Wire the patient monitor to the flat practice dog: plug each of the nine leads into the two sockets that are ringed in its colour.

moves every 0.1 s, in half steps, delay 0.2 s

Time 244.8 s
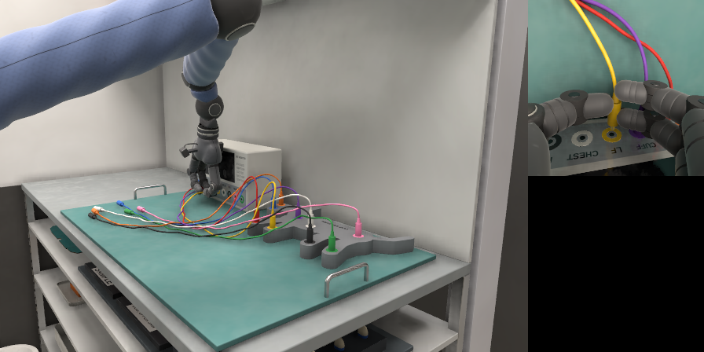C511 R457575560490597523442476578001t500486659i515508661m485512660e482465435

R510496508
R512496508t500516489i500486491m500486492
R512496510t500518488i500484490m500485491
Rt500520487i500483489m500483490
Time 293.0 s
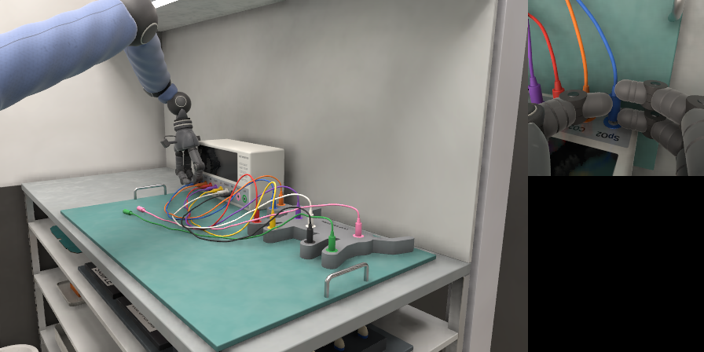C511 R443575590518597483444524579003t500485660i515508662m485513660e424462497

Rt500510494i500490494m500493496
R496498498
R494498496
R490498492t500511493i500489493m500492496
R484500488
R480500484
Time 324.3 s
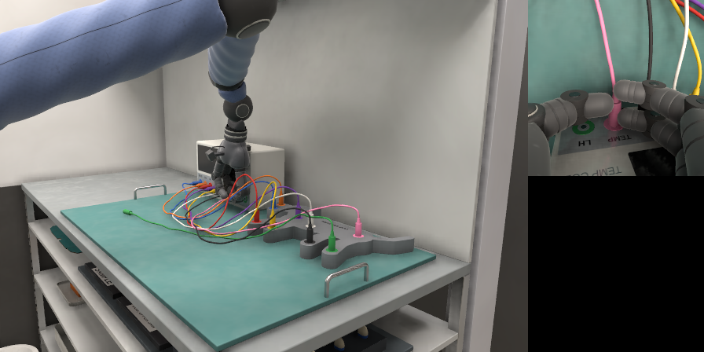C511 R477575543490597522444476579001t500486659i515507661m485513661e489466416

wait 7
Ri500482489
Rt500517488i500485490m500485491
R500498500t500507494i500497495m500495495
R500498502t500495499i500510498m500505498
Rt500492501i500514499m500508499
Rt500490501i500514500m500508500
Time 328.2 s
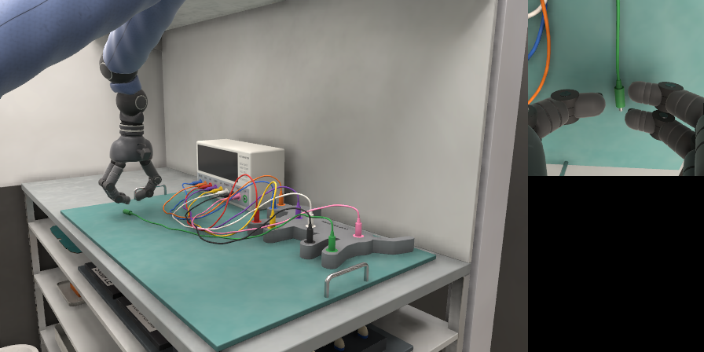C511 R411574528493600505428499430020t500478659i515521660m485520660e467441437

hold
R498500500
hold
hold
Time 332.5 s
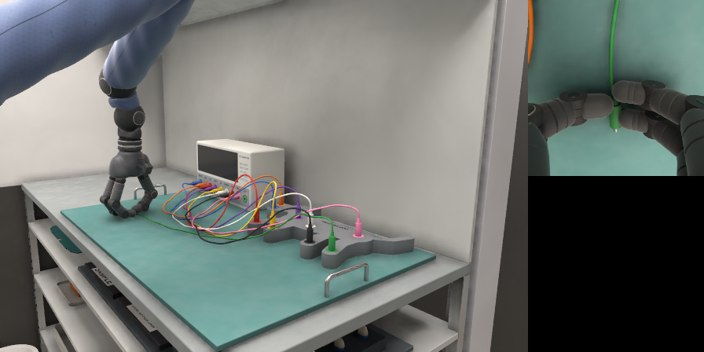C511 R411583528495600505433500426001t500486657i515505659m485513660e467446442

R498486500500502500500e502492490
R506470500500508502500t500516490i500487492m500485492e504488478
R520458500500518504500t500513493i500489494m500487494e511490464
R542450499500532504500i500490494m500488494
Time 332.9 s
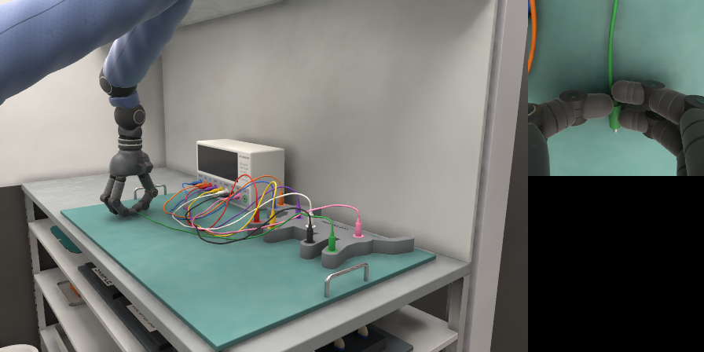C511 R411581528494600505431499427001t500486657i515505659m485513660e467444440

R560452497500546506500i500489494
R576464497498558508500m500488494
R588476497498564510500t500515491i500487493m500486493e541526437
R596488498498568510500t500517489i500486491m500485491e541532439
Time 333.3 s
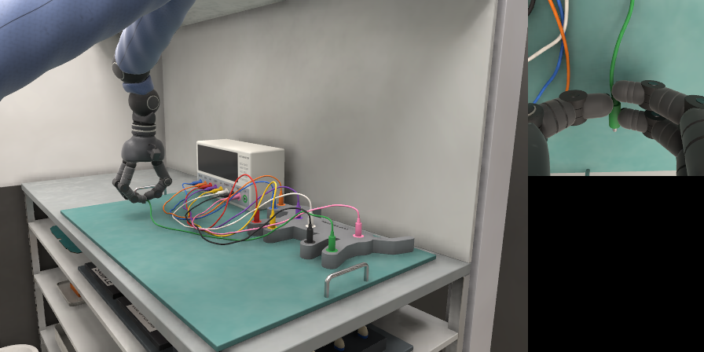C511 R424571528491599507412495452001t500485658i515505660m485513660e473445428

R598496496498568508500t500519488i500484490m500483490e541536441
R598500496500568508500e541544445
R598500498500566508500e537542447
R596500498498566508500e531538453
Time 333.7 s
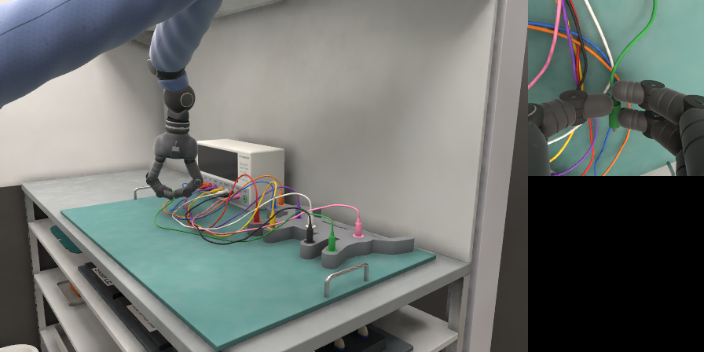C511 R445570527488599512401487500000t500486658i515505660m485513660e482452415

R592502501498568510500e527538460
R580506507500568508500
R570510511500566508500
R552510517500558506500
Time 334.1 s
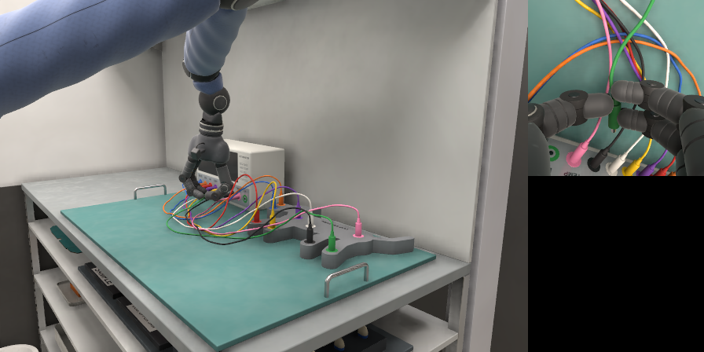C511 R465571528487598518415480548000t500486658i515504660m485512660e488460406

R536512519498550506500e512526504
R520508516500536504500e506516506
R510504510500522502500
R504500502500510500500
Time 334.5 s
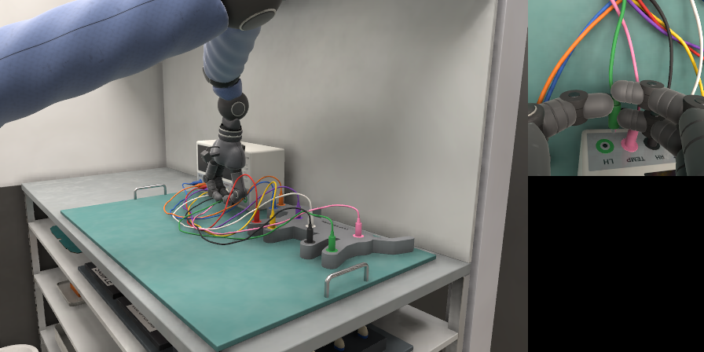C511 R475574531489597521439476576000t500486658i515504660m485512660e490465406

Rt500518488i500485491m500484491
Rt500515491i500488493m500487493
Rt500514492m500487494
R498498502i500489493
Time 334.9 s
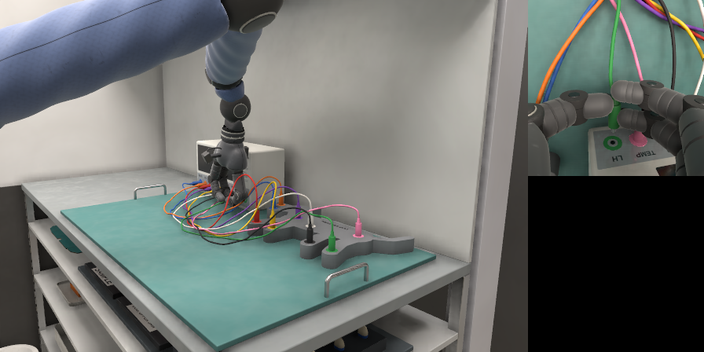C511 R476575531489597522442476578000t500486659i515504660m485512660e490466406

R500498506500502500500
R506500510500504502500
R510500510498504502500
R510498510
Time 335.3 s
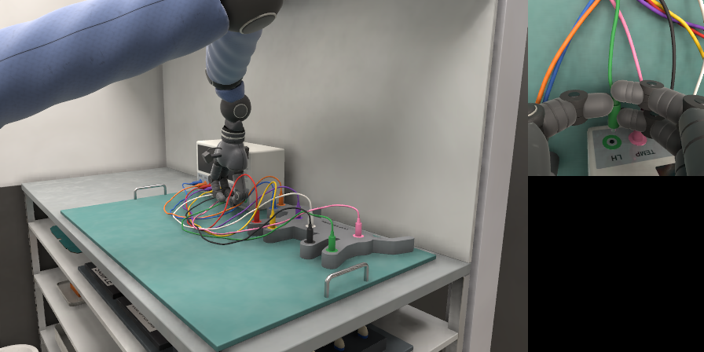C511 R476575533489597522444476579000t500486659i515504660m485512661e490466407

R510496510
R510496510
R510496508
R510496508
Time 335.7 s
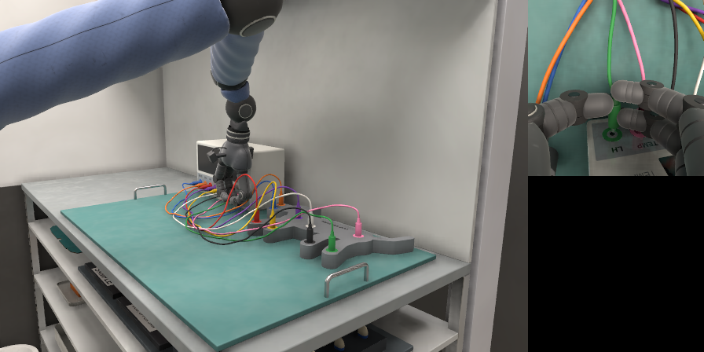C511 R479575535489597521445476580000t500486659i515505660m485512661e490466409

R510496508t500517489i500487492m500486492
R510496508t500519488i500485491m500484491
R510496508t500520486i500484489m500483489
hold
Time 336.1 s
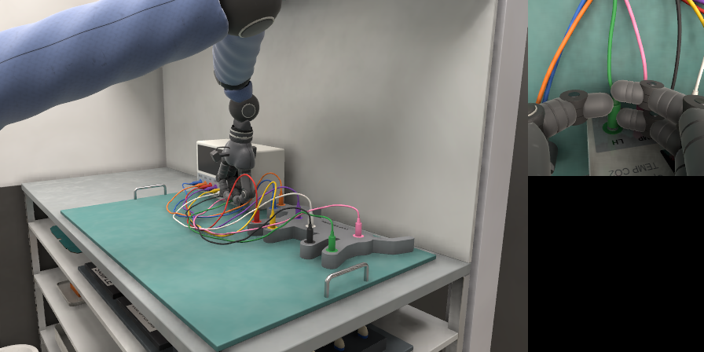C511 R481575536489597521444476580000t500486659i515505660m485512661e490467410

R500496502t500520486i500483489
hold
R498496500
hold
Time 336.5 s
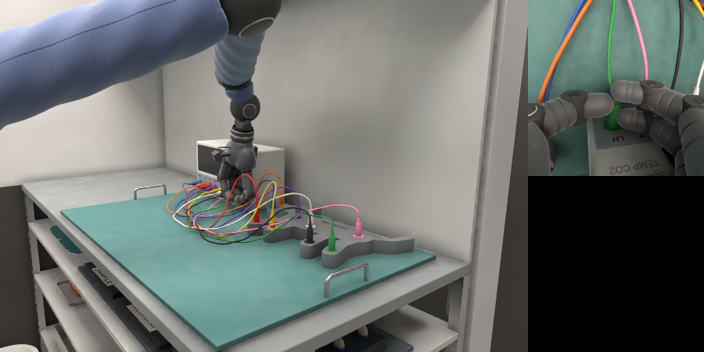C511 R481575536489597521444476580000t500486659i515504660m485512661e490467410

hold
R498498502t500518488i500486491m500485491
Rt500508494i500498496m500494495
Rt500496499i500511499m500505498
Rt500492500i500514499m500509499
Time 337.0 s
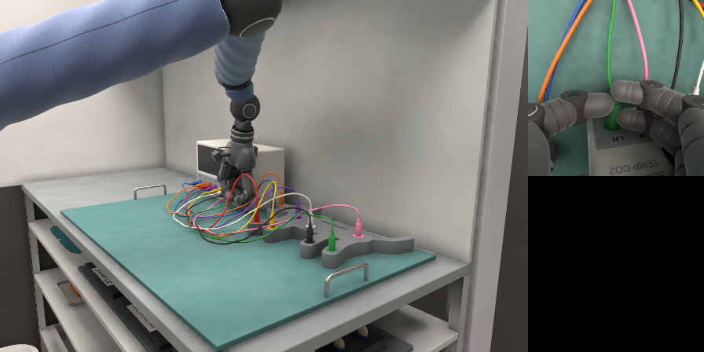C511 R481575536489597521444476580000t500486659i515504660m485512661e490467410

Rt500491501i500516500m500509500
Rt500493500i500510501
Rt500495500i500504501m500502501
Rt500497499
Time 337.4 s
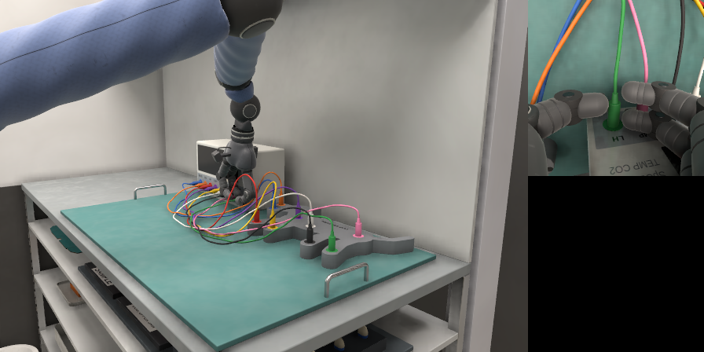C511 R481575536489597522445476580019t500478659i515519659m485520660e490467410

Rt500499500
R496500498
R496498498t500501500
R496492498
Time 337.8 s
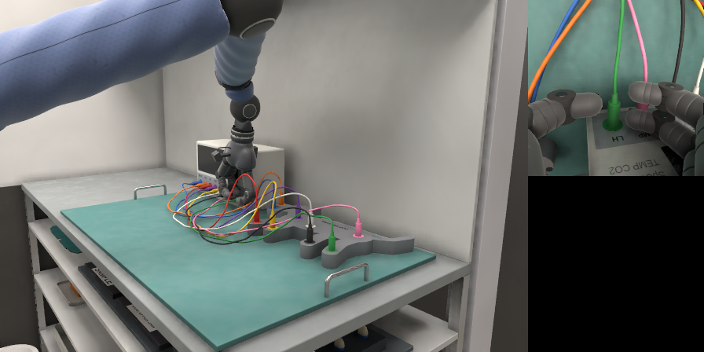C511 R481575536489597522445476580023t500475658i515521660m485521660e490467410

R492482494t500502500
R484470486e496484488
R470458476t500502500
R451446467500500500500
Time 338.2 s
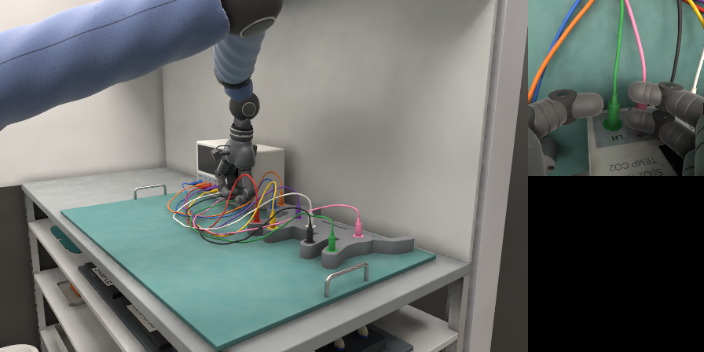C511 R480572535489597521445476580021t500477658i515521660m485521660e490465409

R435436455
R425426449e491468452
R423418445e487464450
R425412445e485464450
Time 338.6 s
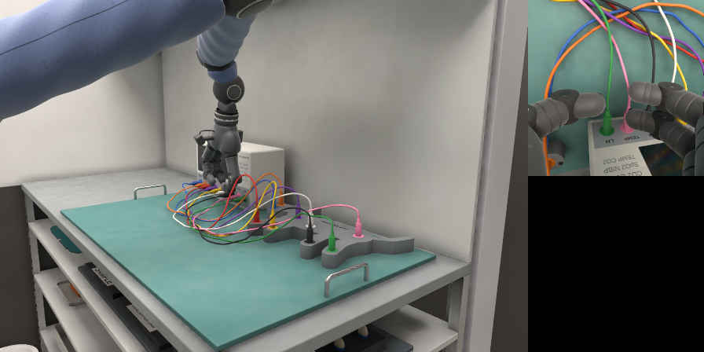C511 R468560526489597522445476580020t500478658i515521660m485521660e488459399

R431414447e485466454
R441424455e487470462
R453440465e490478470
R468460477
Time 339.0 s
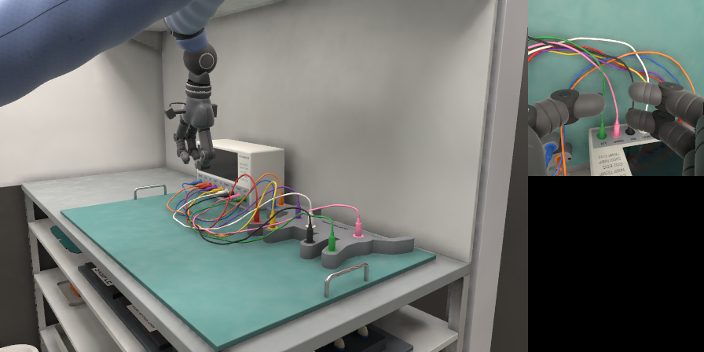C511 R454543515489597522445476580020t500478658i515521660m485521660e485451389

R482478488
hold
hold
R496498500
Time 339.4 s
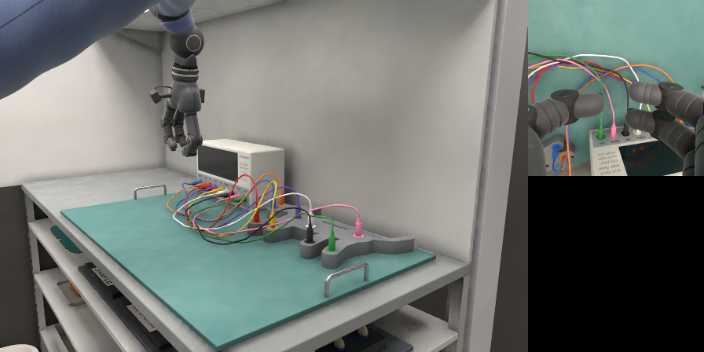C511 R450537512489597522445476580020t500478658i515521660m485521660e484449386

hold
hold
hold
hold
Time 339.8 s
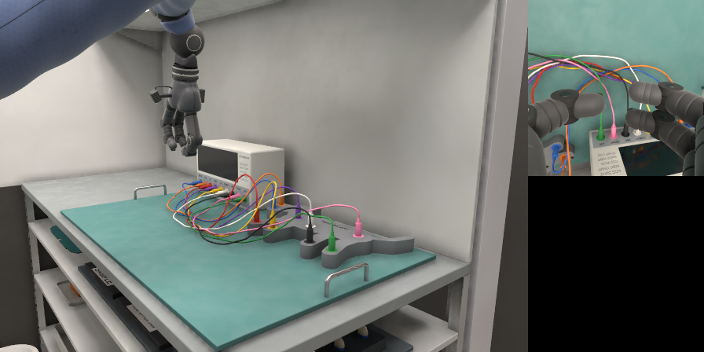C511 R450537512489597521445476580020t500478658i515521660m485521660e484449386

hold
hold
hold
hold
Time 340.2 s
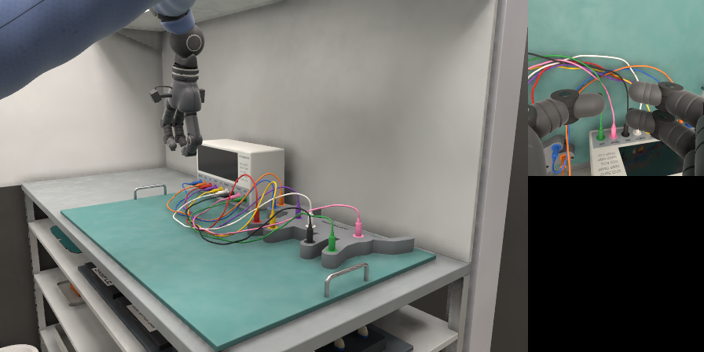C511 R450538512489597521445476580020t500478658i515521660m485521660e484449386

done
